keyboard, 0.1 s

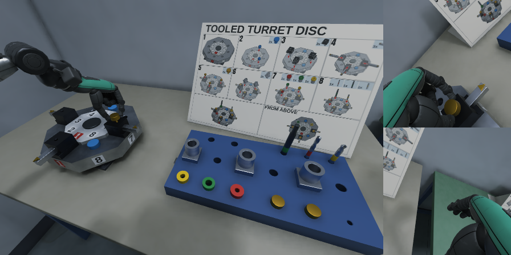R 472 77 85, -1 100 0, 67 0 74, 96, tips 15 -12 123, 21 106 124, 4 106 125, -13 107 122, -28 104 102. L -253 279 407, 0 100 1, -54 0 -84, 9, tips 8 -29 125, 25 -62 125, 6 -45 69, -10 -42 62, -21 -40 57. Base. Head 17 32. Camera 383, -3 65 76, 100 5 0

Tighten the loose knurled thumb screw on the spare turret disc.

L> x9 index 1 1 0
